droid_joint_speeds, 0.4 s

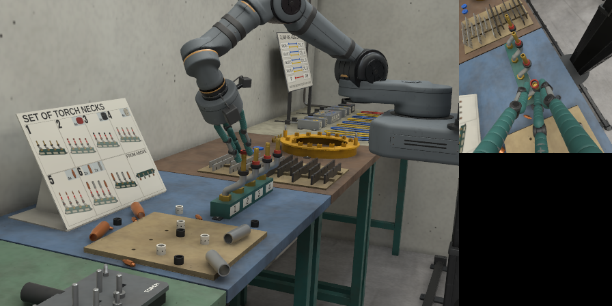R joints -11 -40 51 80 -47 99 -80, 462 202 163, -12 -58 -81, -93 -21 29, 24. Torso joints 888. Base. Camera -117 1579 475, 40 -89 -21, -91 -41 3

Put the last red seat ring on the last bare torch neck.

[0.11, -0.15, 0.23, -0.09, 0.09, -0.17, 0.14, 0.85, -0.001, 0.000, 0.000, 0.000]
